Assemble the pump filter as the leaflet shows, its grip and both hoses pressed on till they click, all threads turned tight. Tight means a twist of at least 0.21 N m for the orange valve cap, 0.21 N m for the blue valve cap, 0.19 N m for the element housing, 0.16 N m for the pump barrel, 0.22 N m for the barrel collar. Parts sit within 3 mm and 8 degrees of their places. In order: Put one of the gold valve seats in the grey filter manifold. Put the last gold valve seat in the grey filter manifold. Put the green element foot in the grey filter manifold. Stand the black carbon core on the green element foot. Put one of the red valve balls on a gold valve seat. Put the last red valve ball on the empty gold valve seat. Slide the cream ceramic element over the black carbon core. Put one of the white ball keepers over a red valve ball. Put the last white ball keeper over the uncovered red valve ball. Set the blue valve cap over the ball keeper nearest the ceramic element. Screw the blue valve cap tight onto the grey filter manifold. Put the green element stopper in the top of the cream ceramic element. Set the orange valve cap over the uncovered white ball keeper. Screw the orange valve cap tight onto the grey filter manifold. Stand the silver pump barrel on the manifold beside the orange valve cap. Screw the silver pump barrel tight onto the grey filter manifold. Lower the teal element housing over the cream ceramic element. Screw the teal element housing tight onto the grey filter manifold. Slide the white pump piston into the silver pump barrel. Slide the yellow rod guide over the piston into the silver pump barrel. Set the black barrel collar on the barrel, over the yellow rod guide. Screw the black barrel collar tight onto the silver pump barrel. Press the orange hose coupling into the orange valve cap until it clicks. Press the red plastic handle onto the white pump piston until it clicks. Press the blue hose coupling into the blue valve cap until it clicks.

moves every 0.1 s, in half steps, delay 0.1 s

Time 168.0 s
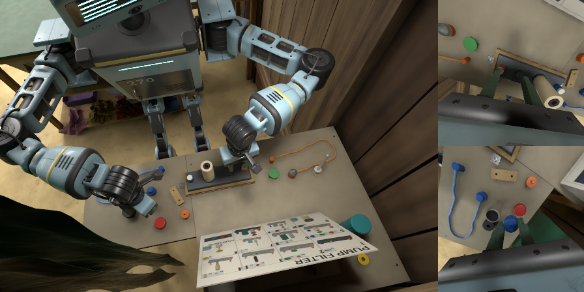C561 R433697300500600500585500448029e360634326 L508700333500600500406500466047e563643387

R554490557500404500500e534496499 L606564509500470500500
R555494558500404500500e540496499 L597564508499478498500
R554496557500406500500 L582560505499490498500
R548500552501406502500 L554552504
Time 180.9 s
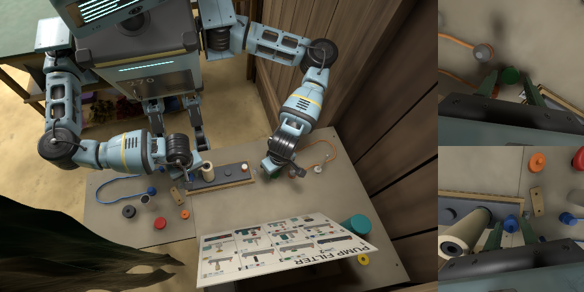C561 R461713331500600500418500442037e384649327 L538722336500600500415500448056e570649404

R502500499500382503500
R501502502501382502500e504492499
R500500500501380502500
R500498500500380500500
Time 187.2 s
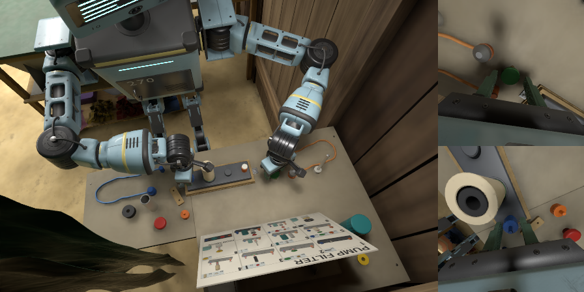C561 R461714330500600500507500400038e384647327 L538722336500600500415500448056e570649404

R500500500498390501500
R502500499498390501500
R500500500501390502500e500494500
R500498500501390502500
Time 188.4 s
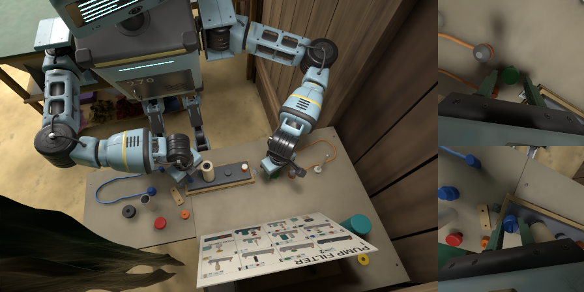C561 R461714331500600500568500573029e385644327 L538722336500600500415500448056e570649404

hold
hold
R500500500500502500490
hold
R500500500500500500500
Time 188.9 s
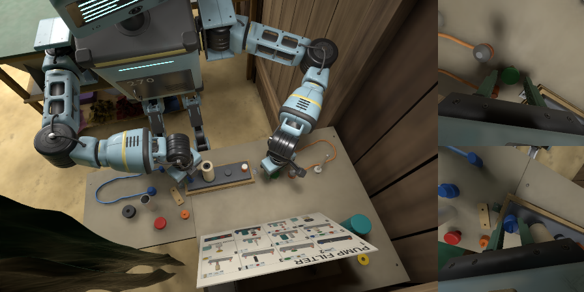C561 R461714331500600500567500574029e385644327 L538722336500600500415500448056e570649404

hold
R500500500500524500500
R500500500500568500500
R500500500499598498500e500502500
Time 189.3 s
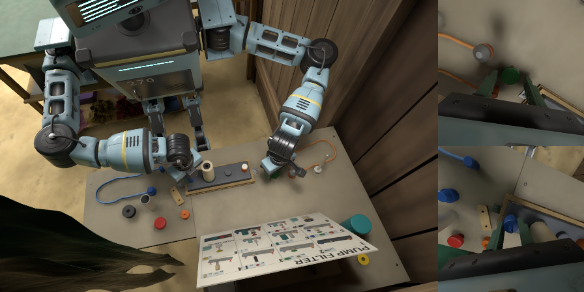C561 R461714331500600500577500564028e385644327 L538722336500600500415500448056e570649404

R500500500499608498500
R500500500499610498500
R500500500499610498500e500502500
R500500500499610498500
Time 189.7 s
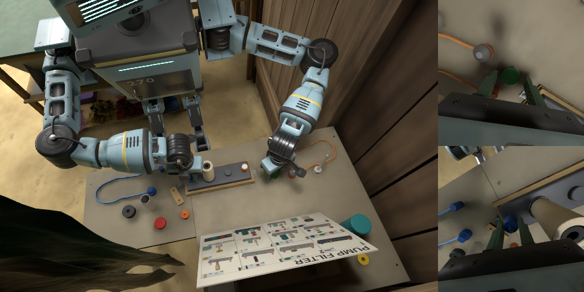C561 R461714331500600500599500489028e385645327 L538722336500600500415500448056e570649404

R500500500499610498500e497502500
R500500500499610498500
R500502500499610498500e497502500
R500502500499610498500
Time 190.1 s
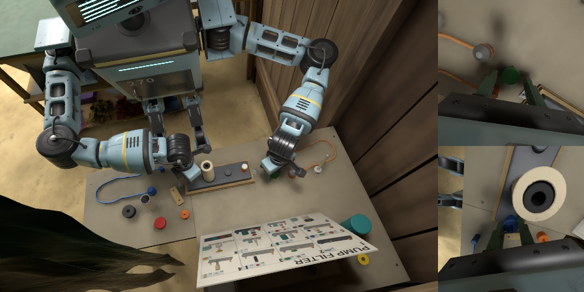C561 R461714331499600500560501420028e385646327 L538722336500600500415500448056e570649404

R500502500499610498500
R500502500499610498500e497504500
R499502498497610500500
R499502498497610500500
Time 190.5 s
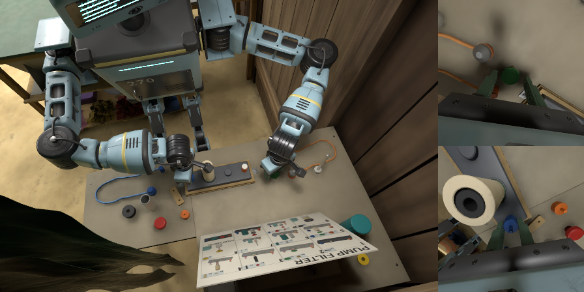C561 R461714331500600501482501402028e384647327 L538722336500600500415500448056e570649404

R499502498497610500500e498506501
R499502498497600500500
R500500500498584501500
R500500500498574501500
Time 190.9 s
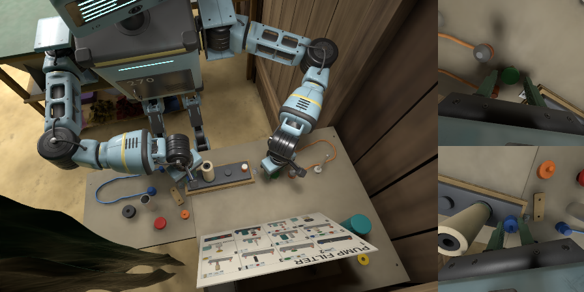C561 R461714331500600500419501442028e384648327 L538722336500600500415500448056e570649404

R500500500498570501500e503500500
R500500500500570500500
R500500500500570500500
R499500498498556501500
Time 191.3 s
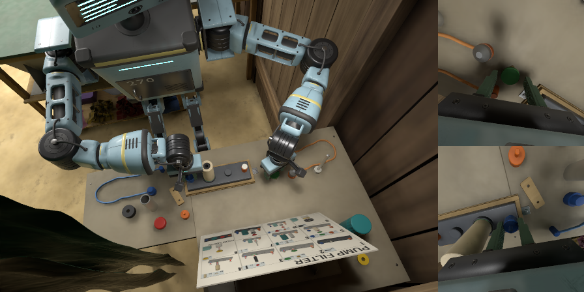C561 R461714331500600500401500490028e384649327 L538722336500600500415500448056e570649404

R499500498500530500500
hold
R500500500500504500500
hold
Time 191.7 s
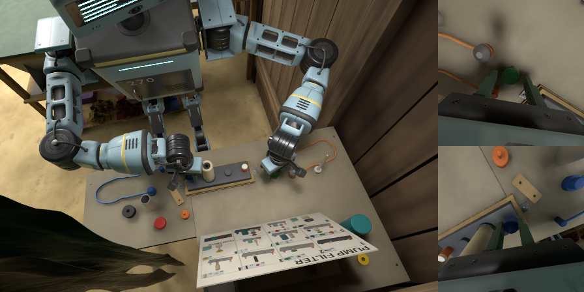C561 R461714331500600500400500508029e384650327 L538722336500600500415500448056e570649404

hold
R500500500500502500511 L501508502
R500500500500500500500 L501516502500500500475
L501514502
hold
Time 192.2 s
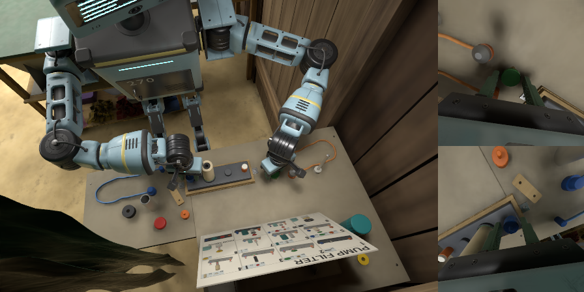C561 R461714330500600500400500508040e384650327 L538724336500600500415500448043e570650404

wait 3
R500498500
R500484500e500484497
R497466500 L500498500
R489442499 L500486500500498500500
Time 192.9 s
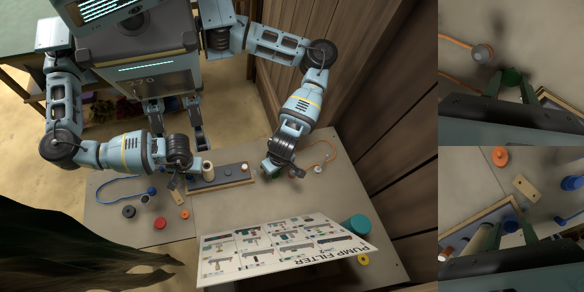C561 R461713331500600500400500508040e384649327 L538724336500600500415500448039e570650404

R473430498 L499466498
R436446496 L489440499e502474499
R401472496 L472420496
R384492494 L444418496502506499500
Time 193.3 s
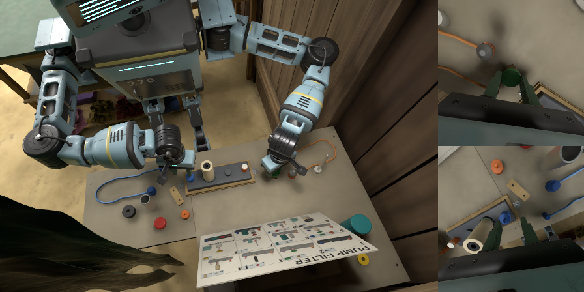C561 R454700330500600500400500508040e376643325 L538717336500600499415500447039e570647404

R382506495e384498506 L418428495502512499500
R388512496e390498514 L404438493500518500500
R395512495e397500521 L397446494501522502500
R416512496 L392456495501522502500
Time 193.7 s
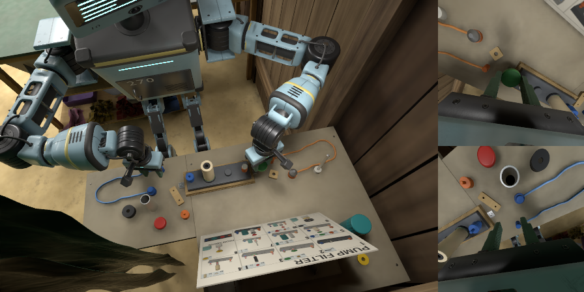C561 R429700329501600500400501508040e352642327 L522701335500600499411500454039e568643396

R439508496 L390460492500520500500
R469504499 L390464492500522500500
R490502500 L391466493500524500500e441480424
L400474494500518500500e443480433
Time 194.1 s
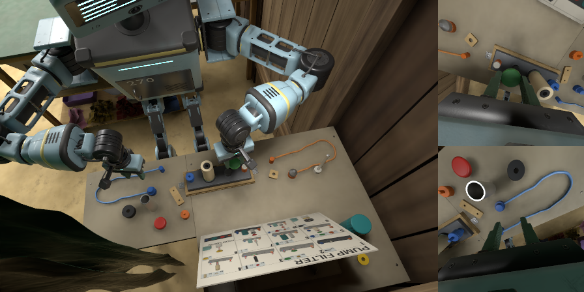C561 R416702328500600500400500508040e338642330 L498692334500600500405500470039e558640381

L411484496500512500500e446488443
L439500496
L465510497
L487512500
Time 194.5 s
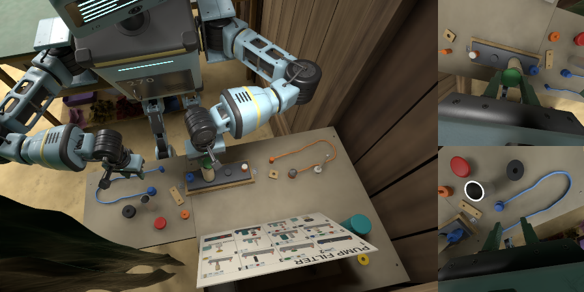C561 R416702328500600500400500508040e338642330 L479688333501600500402501479039e547637368

L497506500
hold
hold
hold
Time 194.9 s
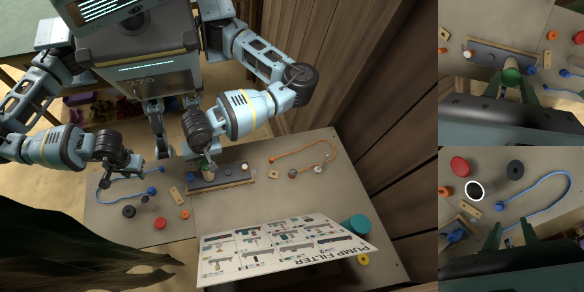C561 R416702328500600500400500508040e338643330 L478690333501600500402500479039e546638367

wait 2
L500502503492502499500
L498504504483502498500
L498504504480500497500
L498504504483500498500
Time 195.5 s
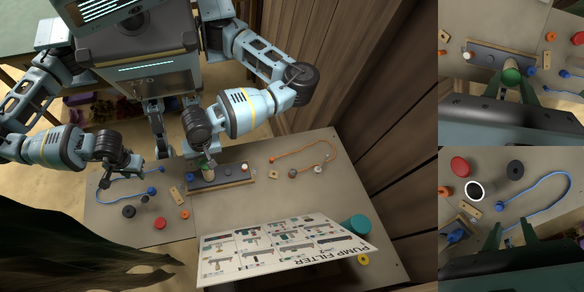C561 R416702328500600500400500508040e338643330 L477691333501600494402500480039e547638368

L498506501
L500506500
L500504500
L501504502
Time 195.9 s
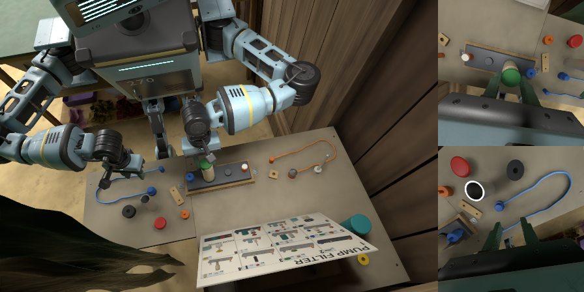C561 R416702328500600500400500508040e338643330 L477692333502599486402500480039e547639368

L501502502503500500500
L500500500508500501500
L499502498517500502500
L499504496521500504500
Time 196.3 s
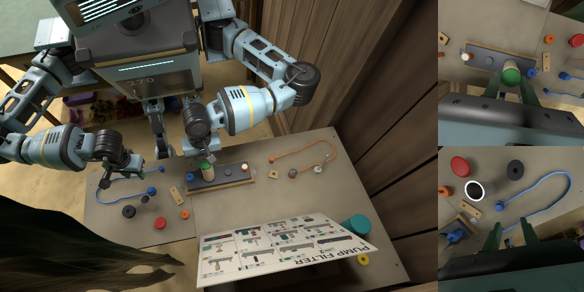C561 R416702328500600500400500508040e338643330 L477692334502599489402500480039e547639368

L500506497515500503500
L502506499
L501506502
L500502500
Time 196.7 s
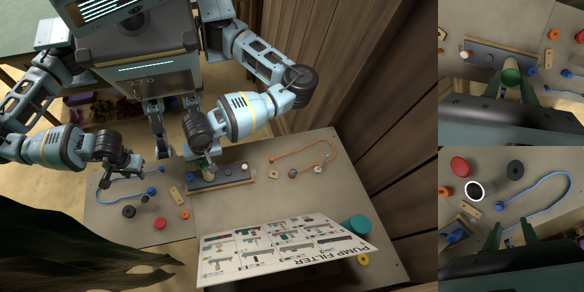C561 R416702328500600500400500508040e338643330 L477693333500600500402500480039e546640367

hold
hold
L500500500500500500511
hold
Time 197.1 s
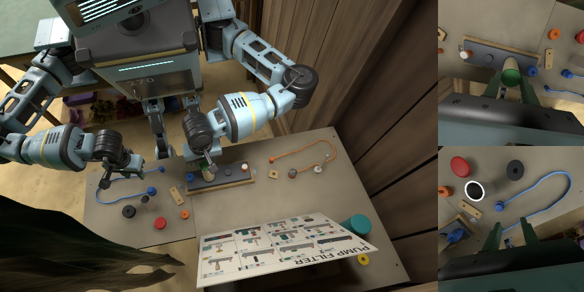C561 R416702328500600500400500508040e338643330 L477694333500600500402500480039e546641367

hold
hold
L499492498
L495474494500498500500
L488468481500486500500
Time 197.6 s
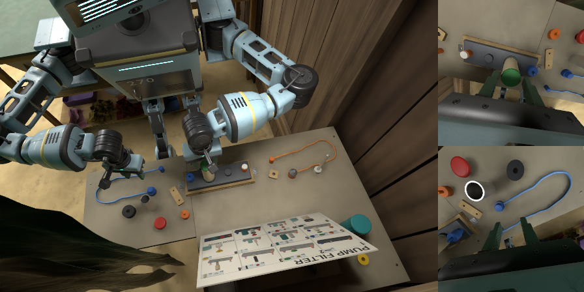C561 R416702328500600500400500508040e338643330 L477693333500600500402500480050e546640367

L477476464500468500500
L474486460500444500500e465484474
L479494466500420500500e471486479
L482498473498404501500
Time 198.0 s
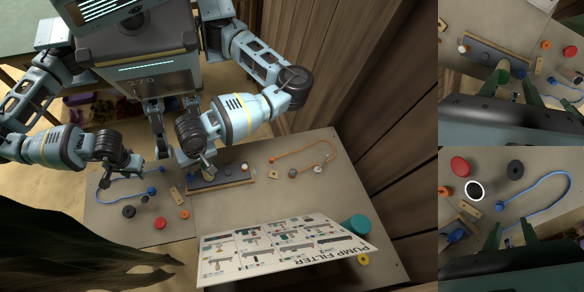C561 R416702328500600500400500508040e338642330 L473688327500600500410500457050e540637363

L482502473498398501500
L480500467497398500494
L476502463498398501500
L475504461498398501500
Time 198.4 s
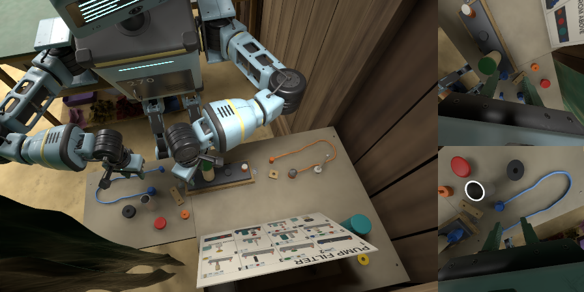C561 R416702328500600500400500508040e338643330 L469688320500600500462500407044e535636359

L475508461498398501500e463496481
L477510464497398500500
L477512467497398500500
L481516472498398501500
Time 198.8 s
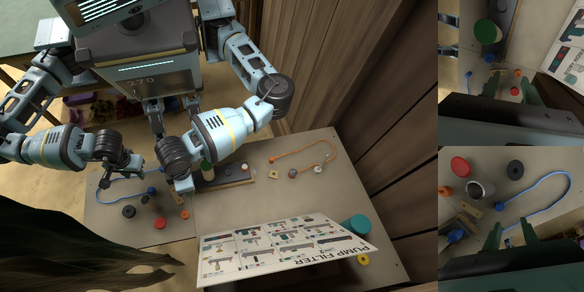C561 R416702328500600500400500508040e338642330 L464689312500600500537500407044e527636355

L485518474498398501500
L484532472497414500500
L476556466497438500500
L476578466498464501500
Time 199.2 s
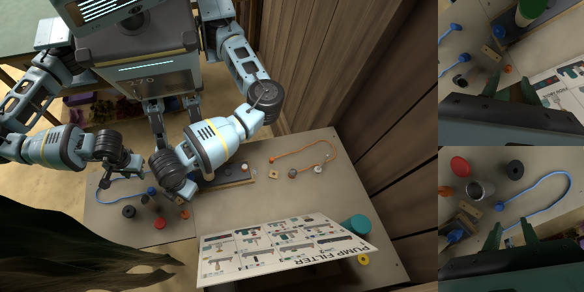C561 R416702328500600500400500508040e338642330 L460694306500600501589500455044e520639352

L483594475
L492588486
L496566495
L500536500
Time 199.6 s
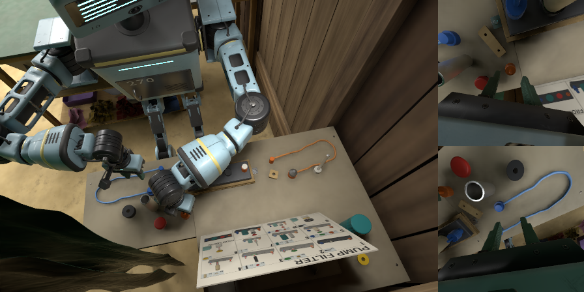C561 R416702328500600500400500508040e338643330 L456712300500600501595500470044e513649351

L501516502
hold
hold
hold
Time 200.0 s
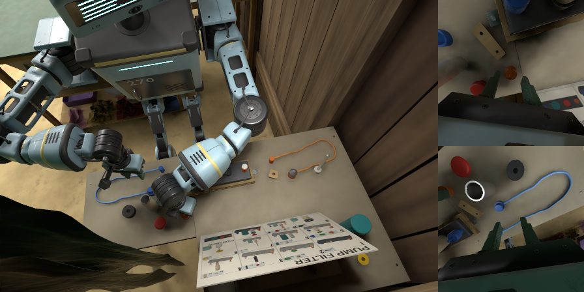C561 R416702328500600500400500508040e338642330 L456717300500600500595500470044e513651351

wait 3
L500516497
L499534496
L498540497
L499534498500500500475
